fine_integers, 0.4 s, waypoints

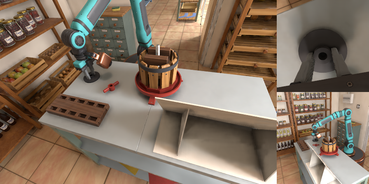R 535 -394 20, 0 0 -100, -87 49 0, 36. Camera 1179 -123 508, -68 0 -74, 11 99 -10
53499,-39364,1970,15787,-27156,26,3561

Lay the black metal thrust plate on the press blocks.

53704,-38859,3804,15783,-27153,-2,2561
